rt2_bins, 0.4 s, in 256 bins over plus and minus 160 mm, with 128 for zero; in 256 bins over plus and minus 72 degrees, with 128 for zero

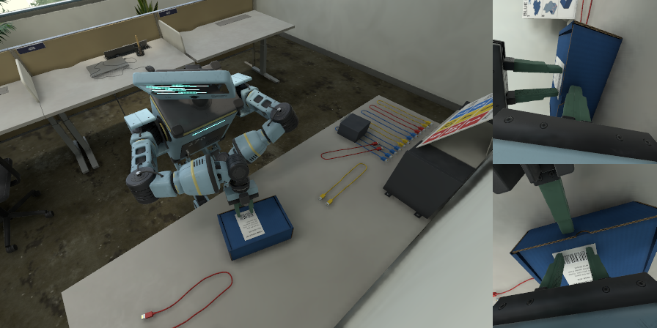R 580 -95 97, 23 -7 -97, 30 96 0, 40. L 535 -83 65, 92 -28 -27, -26 8 -96, 0. Base. Camera 998 -352 912, -56 37 -74, 58 81 -4

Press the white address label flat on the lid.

0 126 110 161 128 128 128 163 111 142 141 135 133 125 195 128 128 128
